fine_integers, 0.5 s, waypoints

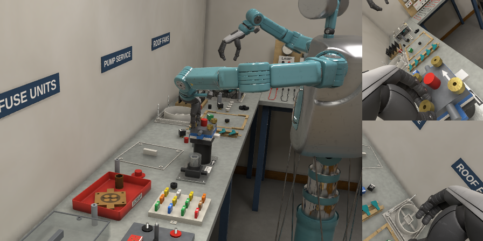R 473 -339 345, 1 0 -100, 97 26 0, 36, tips 14 21 124, 24 72 125, 6 73 125. L 516 201 177, -1 0 -100, -6 100 1, 16, tips 16 -32 124, 24 -62 125, 6 -64 125. Base. Camera 190 1695 699, 23 -92 -32, -97 -26 4
47292,-33889,34528,19093,24873,17,3610,1447,2149,12405,2380,7246,12512,630,7272,12533,51590,20091,17667,992,-31289,-77,1597,1624,-3230,12389,2436,-6239,12511,570,-6415,12542,0,0,0

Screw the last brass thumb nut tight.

47300,-33911,34501,19096,24880,19,3601,1460,2124,12408,2377,7251,12510,627,7278,12530,51831,20081,17651,-15832,-27012,72,66,1438,-4340,12007,2280,-5756,12393,627,-5709,12306,7,-11,-5
